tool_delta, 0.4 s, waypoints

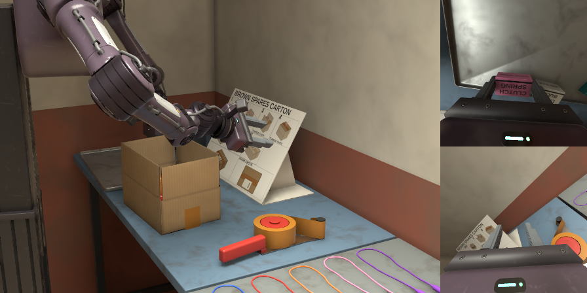R 106 413 1433, 78 33 54, 24 63 -73, 50. L -228 645 1961, 0 100 0, -48 0 88, 71. Base. Camera 1511, 0 30 96, 100 1 0

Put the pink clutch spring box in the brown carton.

R500500499 L508462409501504474490 B500500500
